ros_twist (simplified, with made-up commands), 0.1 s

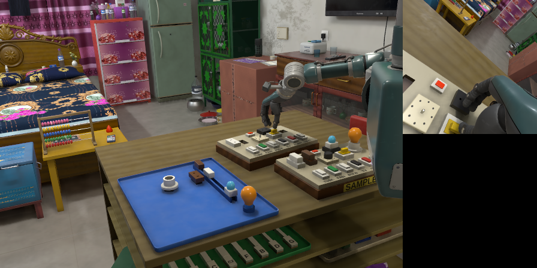R 388 -587 88, 1 0 -100, 71 -70 1, 24, tips 14 26 124, 24 66 125, 7 66 125, -10 41 64, -21 39 59. Base. Camera 189 749 528, 32 -89 -33, -95 -32 -6

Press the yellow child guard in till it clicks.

twist: {linear: {x: -0.013, y: 0.004, z: -0.055}, angular: {x: -0.02, y: -0.02, z: 0.00}}
gripper: {position: 0.024}
thumb: {thumb_x: 0.000, thumb_y: 0.000, thumb_z: 0.000}
index: {index_x: 0.000, index_y: 0.000, index_z: 0.000}
middle: {middle_x: 0.000, middle_y: 0.000, middle_z: 0.000}
ring: {ring_x: 0.000, ring_y: 0.000, ring_z: 0.000}
little: {little_x: 0.000, little_y: 0.000, little_z: 0.000}
cmd_vel: {linear: {x: 0.000, y: 0.000}, angular: {z: 0.00}}
